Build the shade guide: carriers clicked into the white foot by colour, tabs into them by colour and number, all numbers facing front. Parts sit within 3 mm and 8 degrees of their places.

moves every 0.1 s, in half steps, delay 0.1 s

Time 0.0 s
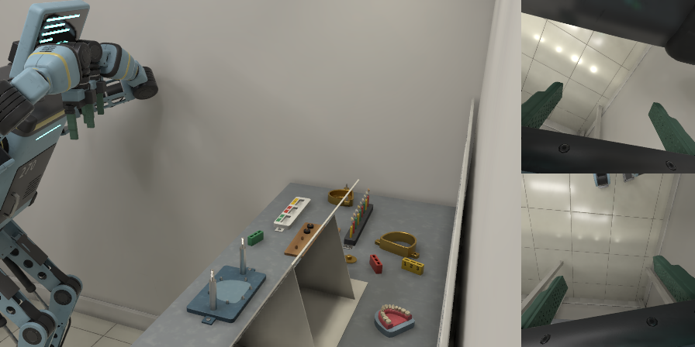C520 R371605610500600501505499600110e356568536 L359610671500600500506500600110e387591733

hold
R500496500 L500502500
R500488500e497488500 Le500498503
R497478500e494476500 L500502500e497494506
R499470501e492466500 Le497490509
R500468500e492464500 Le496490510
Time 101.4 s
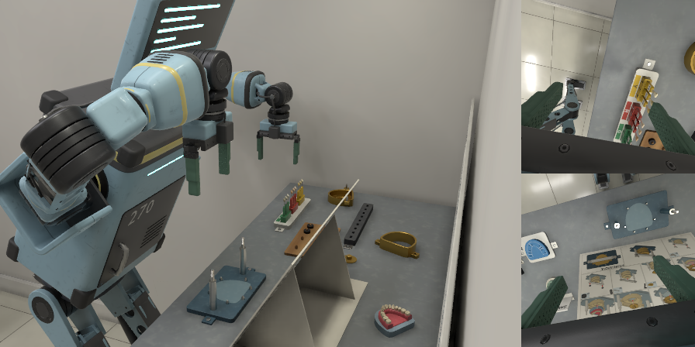C520 R476594486500600501537499593110e435556422 L512640653500600500593500463110e440581683

hold
hold
hold
hold
hold
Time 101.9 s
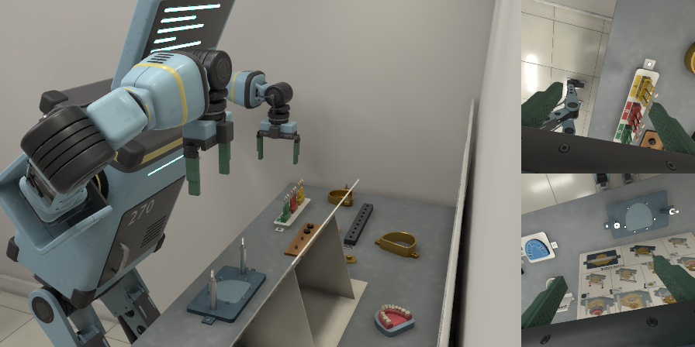C520 R476594486500600501537499593110e435556422 L512640653500600500593500463110e440581683

hold
hold
hold
hold
hold
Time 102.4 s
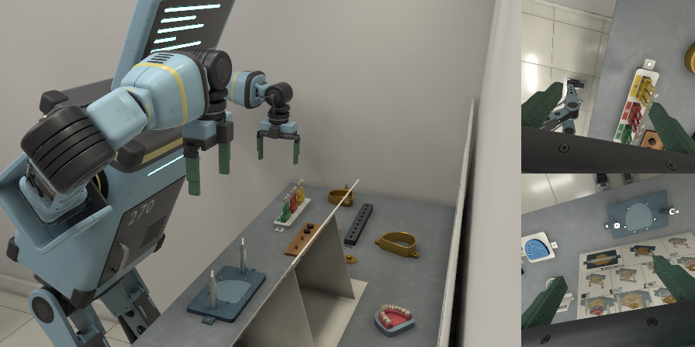C520 R476594486500600501537499593110e435556422 L512640653500600500593500463110e440581683

done
